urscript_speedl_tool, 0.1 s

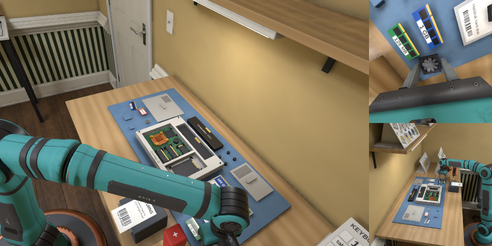R 150 719 259, 0 100 0, 95 0 32, 52. Base. Camera 743, 6 67 74, 100 -8 0

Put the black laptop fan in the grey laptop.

speedl(in_tool([-0.002, 0.002, 0.005, 0.00, 0.00, 0.00]), a=5)
rq_move(172)
set_base([0.000, 0.000, 0.00])
